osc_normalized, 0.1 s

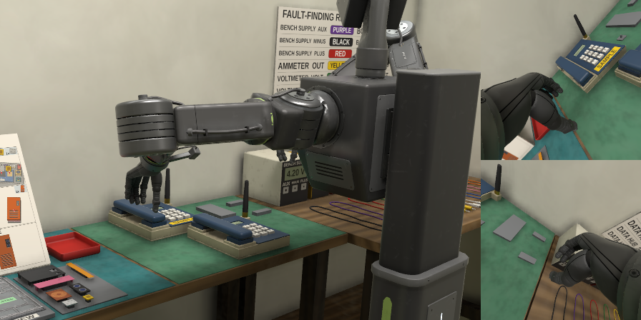R 429 -184 169, -1 1 -100, 98 -19 -1, 26, tips 13 20 104, 20 59 105, 6 59 105, -8 34 55, -18 33 50. L 425 289 117, 0 0 -100, -99 17 0, 60, tips 12 -3 105, 17 -75 105, 4 -76 106, -11 -76 102, -22 -76 91. Base. Camera -717 1120 526, 70 -68 -21, -69 -72 5

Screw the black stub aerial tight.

[-0.001, -0.123, -0.002, -0.001, -0.004, 0.113, 0.34, 0.000, 0.000, 0.000, 0.000, 0.000, 0.000, 0.000, 0.000, 0.000, 0.000, 0.000, 0.000, 0.000, 0.000, 0.000, -0.001, -0.004, 0.002, 0.000, 0.000, 0.000, -0.50, 0.000, 0.000, 0.000, 0.000, 0.000, 0.000, 0.000, 0.000, 0.000, 0.000, 0.000, 0.000, 0.000, 0.000, 0.000, 0.000, 0.000, 0.000]
